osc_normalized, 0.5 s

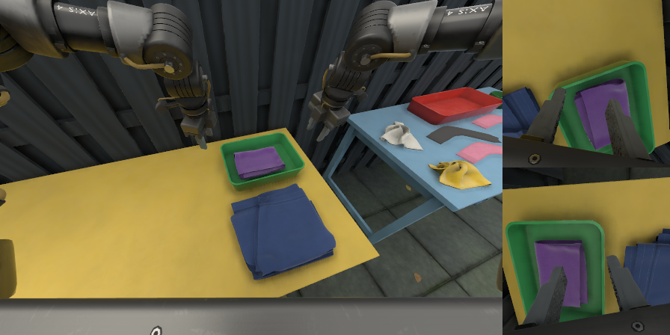R 587 -220 1063, 21 3 -98, -87 -46 -20, 45. L 551 145 1062, 21 2 -98, 96 -21 20, 45. Base. Camera 127 0 1418, 65 0 -76, 0 -100 0

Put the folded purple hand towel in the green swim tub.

[-0.004, -0.003, -0.001, -0.012, -0.007, 0.015, 0.18, -0.004, 0.004, 0.003, 0.005, 0.000, -0.005, 0.19, 0.000, 0.000, 0.000]
